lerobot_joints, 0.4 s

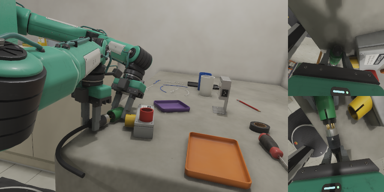R joints 55 67 -67 138 74 -93 32, 377 -275 842, 0 0 -100, 58 -81 0, 29. L joints 78 -1 -91 76 -73 75 -71, 481 -196 840, -40 -30 -87, 59 -81 0, 39. Torso joints 571. Camera 290 -872 1106, 37 89 -27, 93 -36 8
{"right_j1.pos": 54.6, "right_j2.pos": 66.6, "right_j3.pos": -66.8, "right_j4.pos": 138.1, "right_j5.pos": 73.5, "right_j6.pos": -93.2, "right_j7.pos": 32.5, "right_grip.pos": 26, "left_j1.pos": 78.5, "left_j2.pos": -0.9, "left_j3.pos": -91.3, "left_j4.pos": 76.1, "left_j5.pos": -73.0, "left_j6.pos": 74.6, "left_j7.pos": -71.0, "left_grip.pos": 35, "t1.pos": 571.4}

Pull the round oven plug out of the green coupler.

{"right_j1.pos": 54.8, "right_j2.pos": 65.8, "right_j3.pos": -66.1, "right_j4.pos": 139.0, "right_j5.pos": 73.8, "right_j6.pos": -94.4, "right_j7.pos": 41.4, "right_grip.pos": 0, "left_j1.pos": 79.0, "left_j2.pos": 2.3, "left_j3.pos": -91.9, "left_j4.pos": 77.9, "left_j5.pos": -72.1, "left_j6.pos": 74.6, "left_j7.pos": -72.5, "left_grip.pos": 0, "t1.pos": 573.0}
